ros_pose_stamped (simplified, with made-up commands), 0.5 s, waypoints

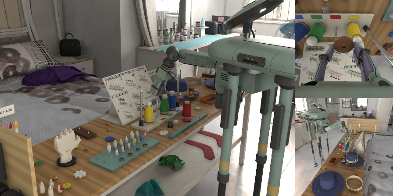R 711 46 199, 35 17 -92, -31 95 6, 56. Base. Camera -741 1205 786, 76 -57 -32, -60 -80 0
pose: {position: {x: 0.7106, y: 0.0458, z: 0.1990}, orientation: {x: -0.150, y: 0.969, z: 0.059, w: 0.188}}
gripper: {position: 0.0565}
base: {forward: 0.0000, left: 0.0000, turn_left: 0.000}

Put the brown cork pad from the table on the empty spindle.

pose: {position: {x: 0.7385, y: 0.0247, z: 0.1630}, orientation: {x: -0.142, y: 0.969, z: 0.054, w: 0.193}}
gripper: {position: 0.0522}
base: {forward: -0.0001, left: 0.0002, turn_left: 0.000}
